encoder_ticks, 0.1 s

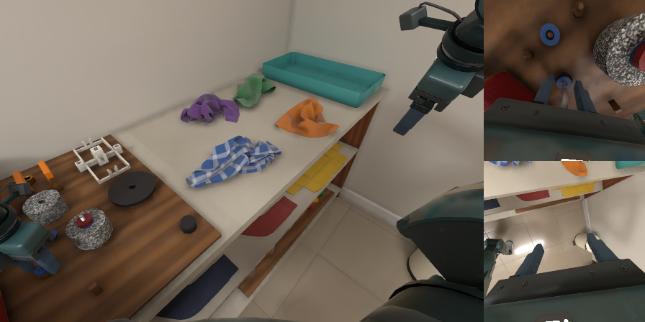R joints 69 111 -42 129 90 -98 0, 293 -486 1125, 30 -32 -90, 28 -87 40, 84. L joints 90 47 -105 100 87 -75 -156, 463 220 877, 0 0 -100, -50 -87 1, 40. Torso joints 394. Base. Camera 104 -38 1329, 67 -34 -66, -46 -89 0
2837,3306,1570,3515,3068,937,2046,84,3069,2582,854,3186,3043,1193,269,40,394,0,0,2048

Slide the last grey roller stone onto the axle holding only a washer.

2837,3305,1570,3515,3068,937,2046,84,3078,2580,864,3182,3051,1184,299,40,394,0,0,2048
